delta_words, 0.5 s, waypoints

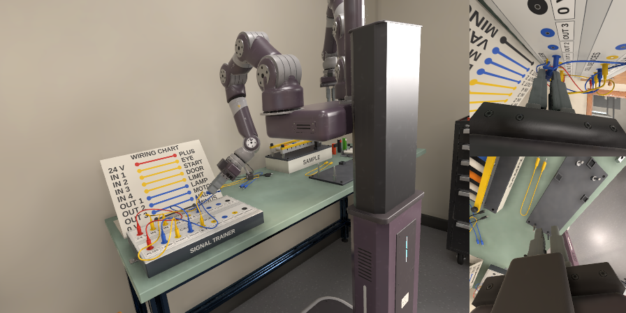R 481 61 1286, 0 100 1, 99 0 -17, 13. L -122 309 878, -74 64 -21, 25 -3 -97, 10. Base. Camera 1240, -3 22 98, 99 12 0

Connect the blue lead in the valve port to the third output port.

R right 0 tipaway 0 L right 13 up 58 away 17 tipnear 26 cw 23 tipright 9 close 10 B500500500
